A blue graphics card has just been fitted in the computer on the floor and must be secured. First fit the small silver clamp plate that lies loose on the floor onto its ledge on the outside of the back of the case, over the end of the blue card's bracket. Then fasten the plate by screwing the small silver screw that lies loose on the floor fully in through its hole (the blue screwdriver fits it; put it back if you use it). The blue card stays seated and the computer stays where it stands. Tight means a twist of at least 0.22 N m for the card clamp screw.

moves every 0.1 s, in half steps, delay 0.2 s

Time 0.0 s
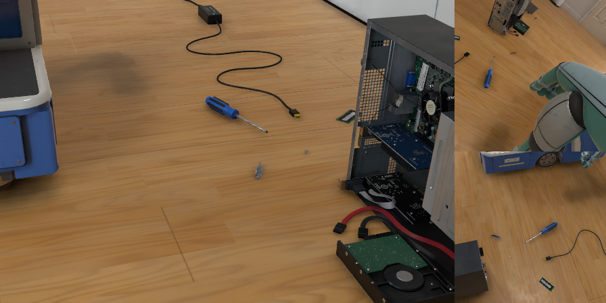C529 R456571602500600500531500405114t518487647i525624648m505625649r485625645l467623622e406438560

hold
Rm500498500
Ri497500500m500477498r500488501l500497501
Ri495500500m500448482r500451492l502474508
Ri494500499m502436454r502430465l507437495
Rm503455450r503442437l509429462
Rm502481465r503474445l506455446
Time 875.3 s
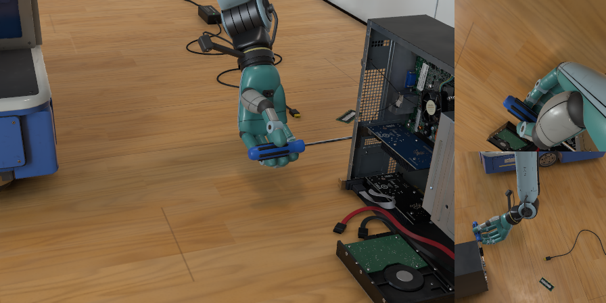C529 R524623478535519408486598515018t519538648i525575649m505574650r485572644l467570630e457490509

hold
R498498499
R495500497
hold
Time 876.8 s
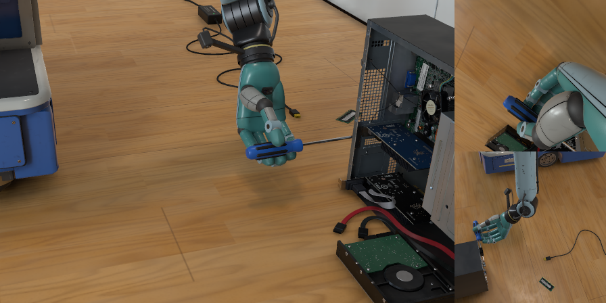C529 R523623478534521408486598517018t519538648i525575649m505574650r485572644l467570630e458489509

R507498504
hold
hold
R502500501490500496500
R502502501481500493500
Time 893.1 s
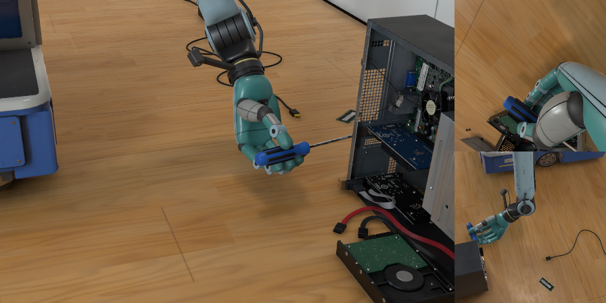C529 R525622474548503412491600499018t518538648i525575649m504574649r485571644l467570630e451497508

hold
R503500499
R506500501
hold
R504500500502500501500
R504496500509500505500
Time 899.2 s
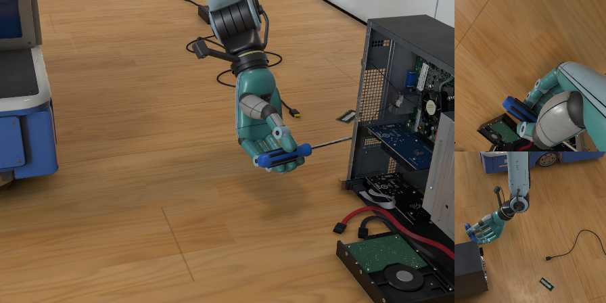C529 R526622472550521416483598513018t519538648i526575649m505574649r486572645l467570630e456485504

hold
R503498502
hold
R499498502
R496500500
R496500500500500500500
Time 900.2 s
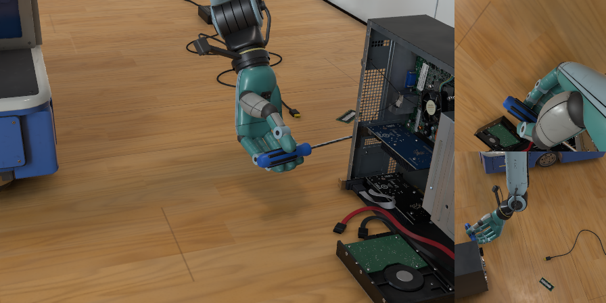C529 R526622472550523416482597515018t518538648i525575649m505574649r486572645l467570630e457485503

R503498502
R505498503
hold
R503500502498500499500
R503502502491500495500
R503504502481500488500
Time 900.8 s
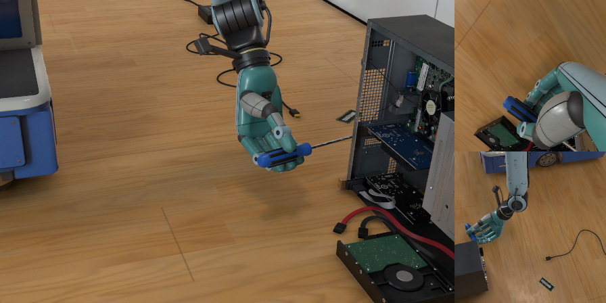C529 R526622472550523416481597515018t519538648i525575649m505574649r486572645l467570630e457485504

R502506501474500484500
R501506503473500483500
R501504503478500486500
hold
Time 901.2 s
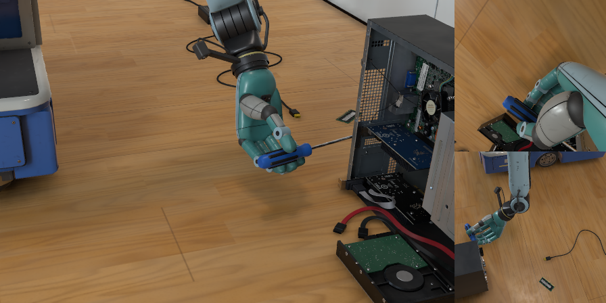C529 R527622472550513414486599507018t519538648i525575649m505574649r486572645l467570630e453493505

hold
hold
hold
hold
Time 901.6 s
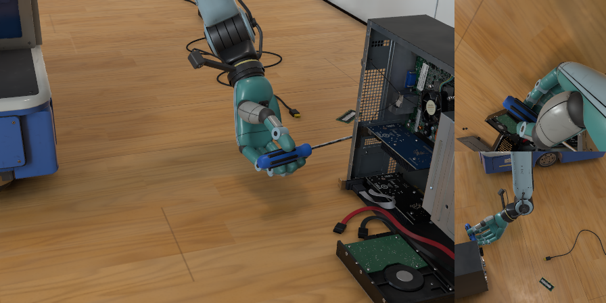C529 R526622472550504414491600499018t519538648i525575649m505574649r486572645l467570630e451497506

R498498499
R496498500
hold
hold
hold
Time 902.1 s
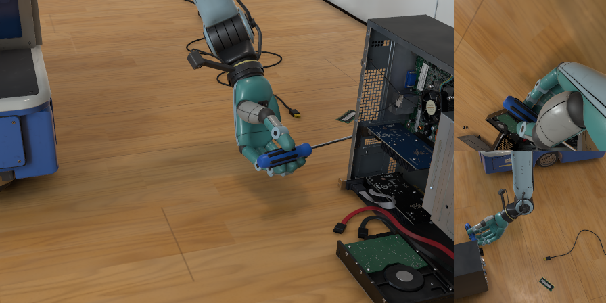C529 R526622473551503414491600499018t519538648i525575649m505574649r486572645l467570630e451497507

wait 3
R499502497
R501504498
R503504499
R506502501
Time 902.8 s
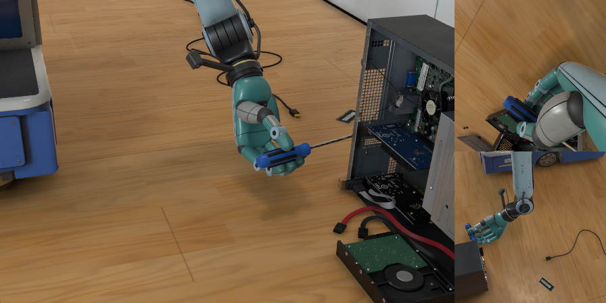C529 R526623472551503414491600499018t519538648i525575649m505574649r486572645l467570630e451497506

hold
R502500501502500501500
R502496501509498505500
R502494501519498512500
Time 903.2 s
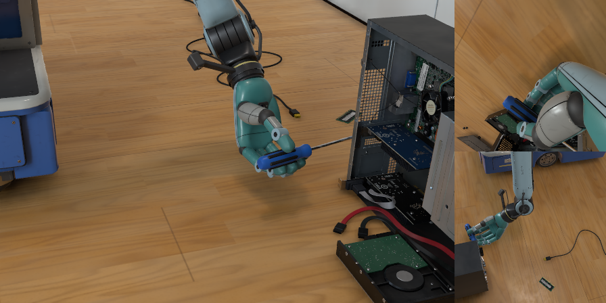C529 R526623472550503414491600499018t519538648i525575649m505574649r486571645l467570630e451498506

R503490499527500514500
R503490499528500515500
R503492499523500512500
R503494499514500508500
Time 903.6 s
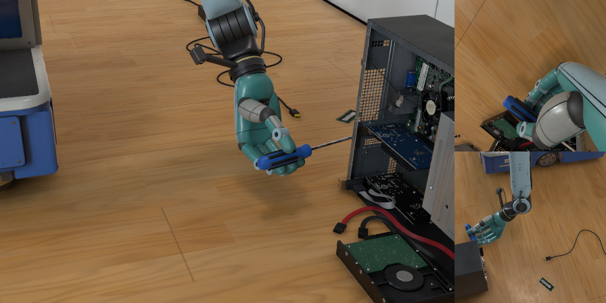C529 R526623472550516415485598509018t519538648i525575649m505574649r486571645l467570630e455489505

hold
hold
hold
hold
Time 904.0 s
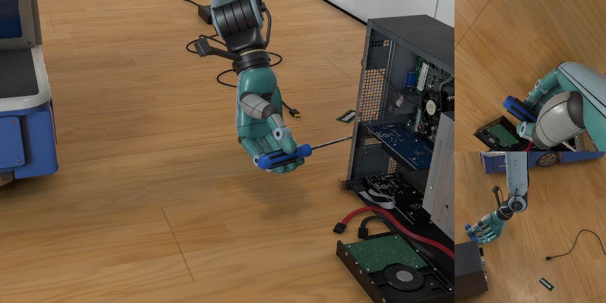C529 R526622472550522416481597515018t519538648i525575649m505574649r486571645l467570630e457485504

R500500500
R497500501
R496498502500504500500
R495496504500508500500
R496496507500510500500
R495498509500510500500
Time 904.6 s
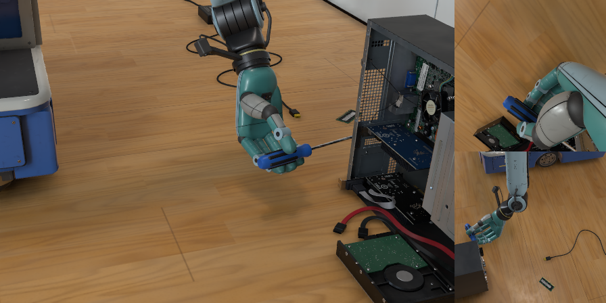C529 R526622472549523416482597515018t519538648i525575649m505574649r486571645l467570630e457485504

R496500507500508500500
hold
hold
hold
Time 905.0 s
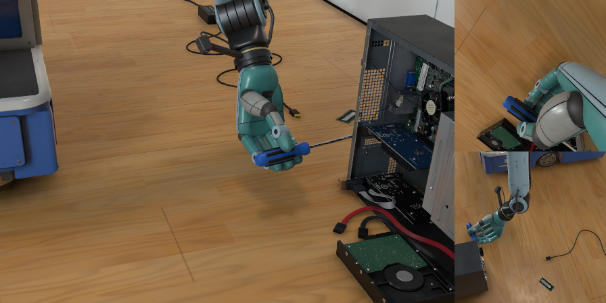C529 R525622473545523414482597516018t519538648i525575649m505574649r486571645l467570630e457486505

Rt499512496r499499499
hold
hold
Rt499515496i500491497
Rt500516495
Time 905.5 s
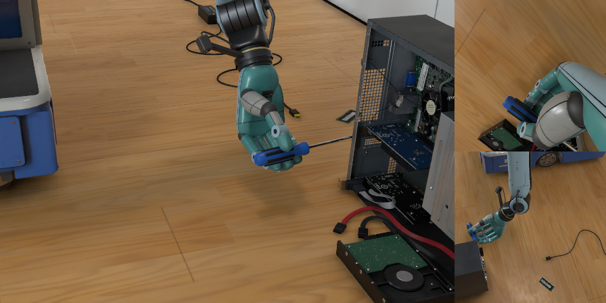C529 R525622473544523413482597516019t518538648i525575649m505573649r485572644l467570630e457486505

R504500500t500517495i500490497m500494498
R506500501
R506500501
R503500502498500499500
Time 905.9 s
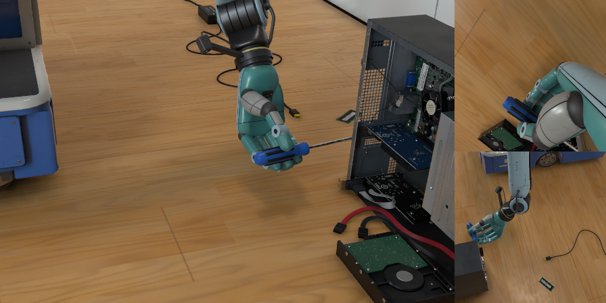C529 R526622474544523413482597516018t518538648i526574649m504573649r485572644l467570630e457486505

R503500502490500494500
R503502502480500490500
R503506502473500486500
R503506502472500485500t500516495i499491497
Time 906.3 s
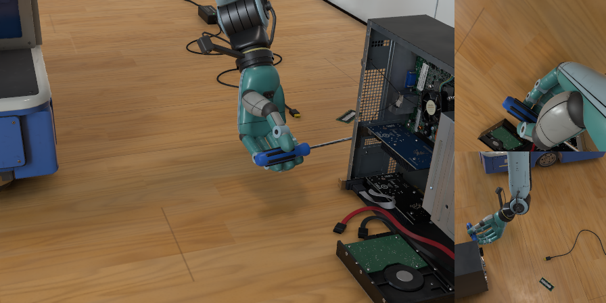C529 R526622473544520413483598514018t518538648i526575649m504573649r485572644l467570630e456489506

R502504504477500488500
hold
R502498504493498496500
hold
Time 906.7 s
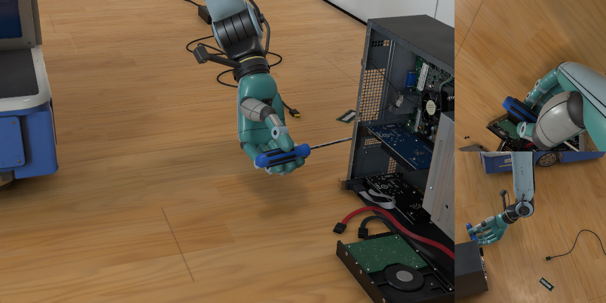C529 R526623473545505411490599501018t519538648i526575649m504573649r485572644l467570630e452498507

hold
hold
R500498500
R497496501
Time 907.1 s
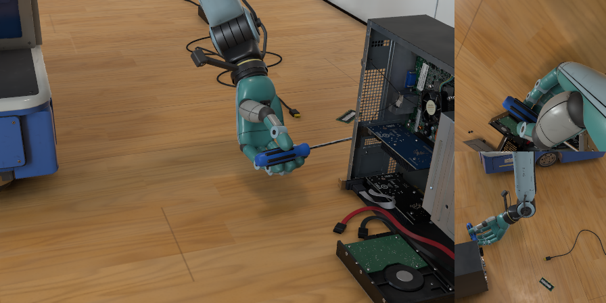C529 R526623474545503411491600499018t519538648i526575649m504573649r485572644l467570630e451499508

hold
R497498501
hold
hold
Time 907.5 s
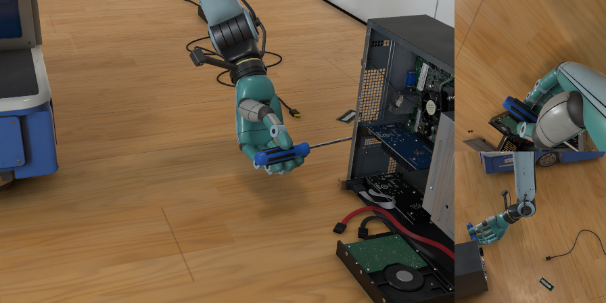C529 R526622474546503411491600499018t518538648i526575649m504573649r485572644l467570630e452498508

R503500499
R507498500
hold
R504498500502500501500
R504496500510500504500
R504494500520500510500e518452490
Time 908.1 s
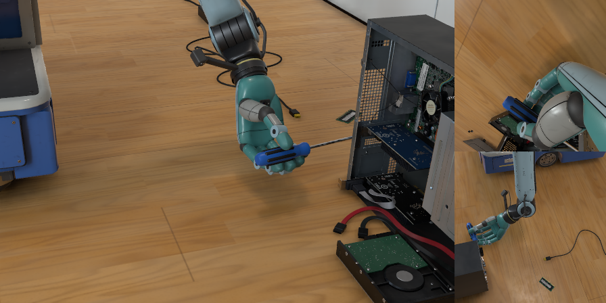C529 R526622473545503411491600499018t518538648i526575649m504573649r485572644l467570630e452498508

R504490500528500512500
R503490499529500513500
R503490499523500512500
hold
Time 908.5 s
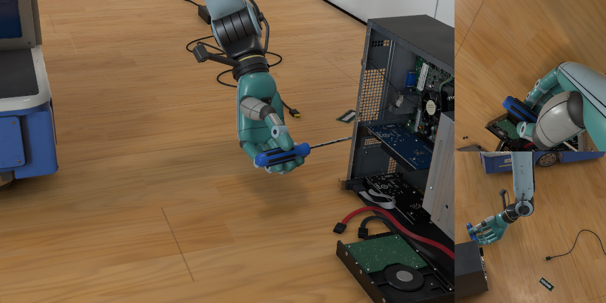C529 R526622473545514412486599508018t519538648i526575649m504573649r485572644l467570630e455490506

R504496500
hold
hold
hold
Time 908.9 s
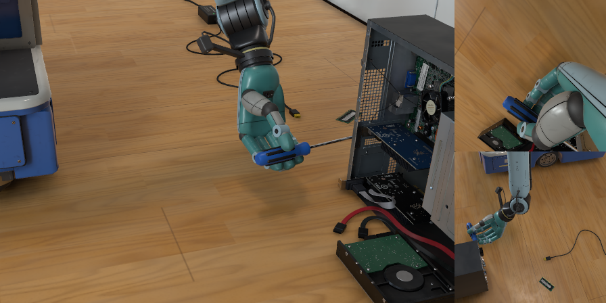C529 R526622473545522413482597516018t519538648i526575649m504573649r485572644l467570630e457486505

R500498500t499516495i499490497r501499500
R497496498
hold
hold
hold
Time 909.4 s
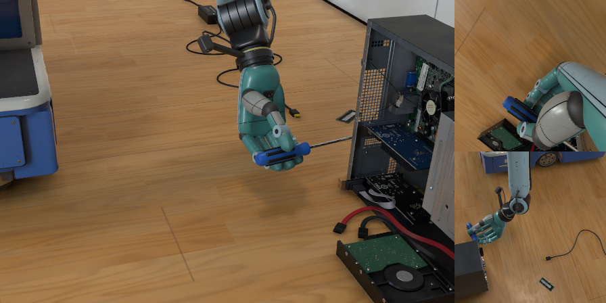C529 R526622473545523413482597516018t518538648i525575649m504574649r485572644l467570630e457486505

hold
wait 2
R500502500
R503502502
R506500501
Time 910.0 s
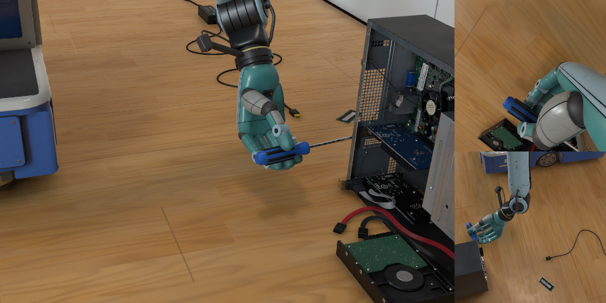C529 R525622473545523413482597516018t518538648i525575649m504574649r485572645l467570630e457485504

hold
R506498501498500499500
R503500502490500494500
R503502502481500488500
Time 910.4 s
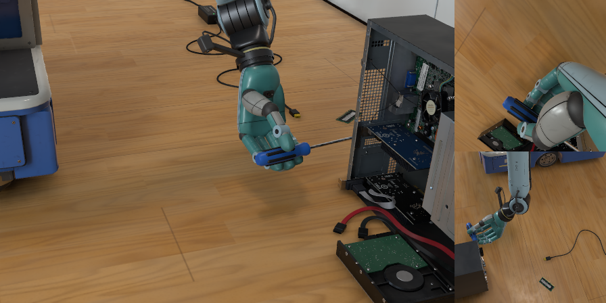C529 R526622473544523413482597516018t518538648i525575649m504574649r485572644l467570630e457486504

R502504504473500486500
R502506504472500485500
R502504504477500488500
hold
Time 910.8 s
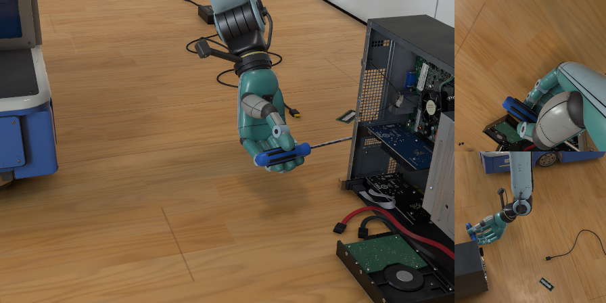C529 R526622473545511411488599505018t518538648i525575649m504574649r485572644l467570630e453494506

hold
hold
hold
hold
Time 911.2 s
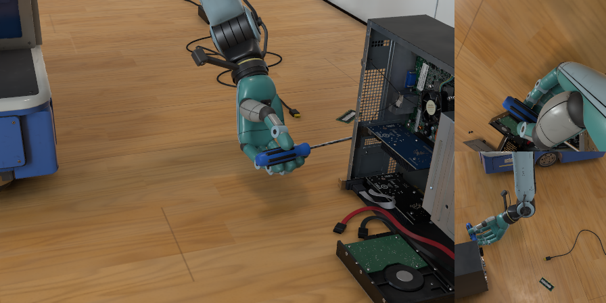C529 R526622473545504411491600499018t518538648i525575649m504574649r485572644l467570630e451499507

R499498502
R496498502
hold
R497498501
hold
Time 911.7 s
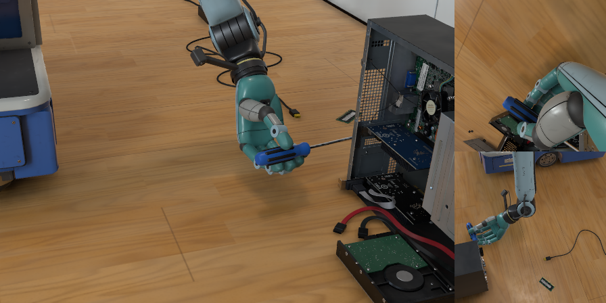C529 R526622474545503411491600499018t518538648i525575649m504574649r485572645l467570630e451498508

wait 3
R501500498
R504500500
R506500501
hold
R504500500502500501500
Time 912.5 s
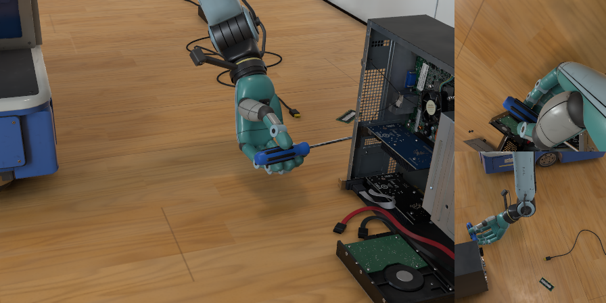C529 R526622473545503411491600499018t518538648i525575649m504574649r485572645l467570630e451499508

R504496500510500504500
R504494500520500510500
R504490500528500512500
R504490500529500513500
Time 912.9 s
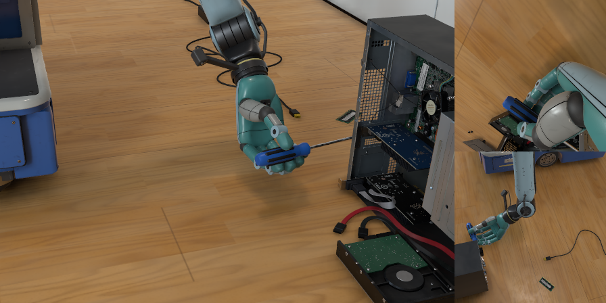C529 R526622473545506411490599501018t518538648i525575649m504574649r485572644l467570630e452496507

R504490500523500509500
R503494502515500507500
hold
hold
